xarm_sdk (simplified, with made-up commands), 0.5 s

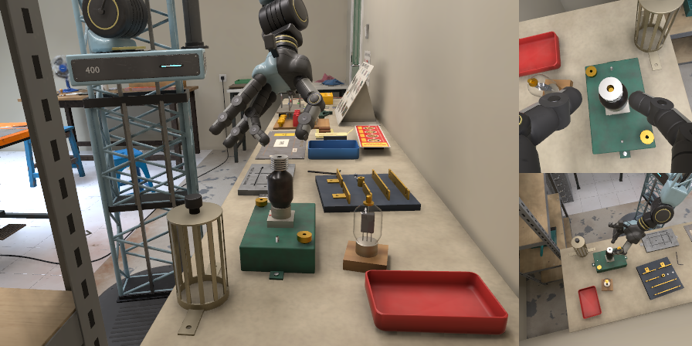R 569 379 222, 64 -14 -75, -40 -90 -17, 50, tips 0 -38 176, 30 125 157, 0 36 178, -30 125 157. Base. Camera 1281 264 380, -95 9 -31, 11 99 -5
arm.set_servo_cartesian([568.8, 379.4, 222.5, -167.2, -39.4, -31.9])
arm.set_gripper_position(278)
arm.move_thumb(0.0, -37.6, 175.7)
arm.move_index(30.3, 124.5, 157.2)
arm.move_middle(0.0, 35.5, 178.1)
arm.move_ring(-30.3, 125.0, 156.6)
base.move(0.0, 0.0, 0.0)

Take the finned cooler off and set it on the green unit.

arm.set_servo_cartesian([565.4, 385.1, 216.6, -180.4, -39.9, -24.9])
arm.set_gripper_position(280)
arm.move_thumb(0.0, -37.7, 175.6)
arm.move_index(30.3, 124.5, 157.4)
arm.move_middle(0.0, 35.9, 178.2)
arm.move_ring(-30.3, 124.9, 156.8)
